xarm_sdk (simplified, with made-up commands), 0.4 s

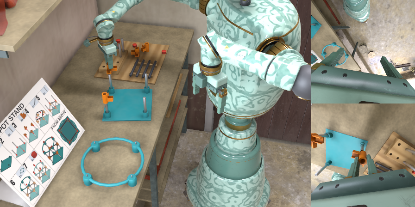R 488 -362 171, 0 0 -100, 11 -99 0, 22. L 313 252 379, 0 0 -100, -23 97 0, 110. Base. Camera 807 1109 1228, -26 -71 -66, -93 37 -4
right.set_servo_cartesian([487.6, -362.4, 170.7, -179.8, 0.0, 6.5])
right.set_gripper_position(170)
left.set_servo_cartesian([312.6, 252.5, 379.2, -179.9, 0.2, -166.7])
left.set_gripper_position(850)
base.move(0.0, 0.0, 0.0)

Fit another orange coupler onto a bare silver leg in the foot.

right.set_servo_cartesian([493.2, -358.5, 156.0, -179.8, -0.2, 6.4])
right.set_gripper_position(0)
left.set_servo_cartesian([312.7, 252.6, 379.2, -179.9, 0.2, -166.7])
base.move(-0.1, 0.0, 0.0)
